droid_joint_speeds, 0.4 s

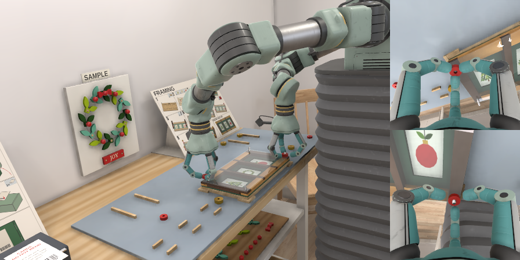R joints 69 -9 -105 101 -145 100 17, 288 133 40, 1 0 -100, -40 -92 0, 34, tips 0 -27 133, 21 11 133, -21 12 133. L joints 89 63 -123 100 -115 67 -69, 429 412 48, 0 -1 -100, 1 -100 1, 17, tips 0 17 132, 14 -7 132, -14 -8 132. Torso joints 434. Base. Camera -157 1192 492, 59 -76 -28, -80 -59 -9

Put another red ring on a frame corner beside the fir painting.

[0.11, 0.08, 0.06, 0.19, 0.05, 0.08, 0.03, 0.77, 0.000, 0.005, 0.000, 0.000, 0.000, 0.000, 0.000, 0.000, 0.000, 0.00, 0.00, 0.00, 0.00, 0.00, 0.00, 0.00, 0.99, 0.000, 0.000, 0.000, 0.000, 0.000, 0.000, 0.000, 0.000, 0.000, 0.000, 0.000, 0.000, 0.000]
